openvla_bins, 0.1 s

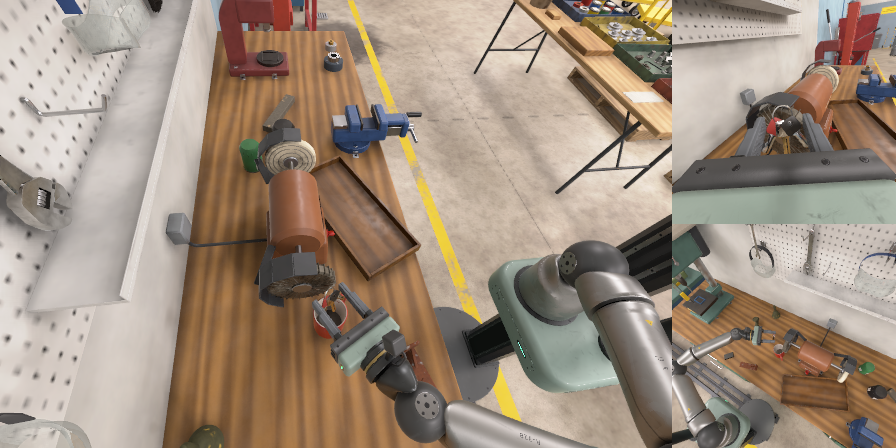R -9 137 567, -60 -61 53, 80 -46 38, 49. Camera 802, 7 -55 -83

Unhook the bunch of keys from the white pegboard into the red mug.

129 135 142 127 136 139 91
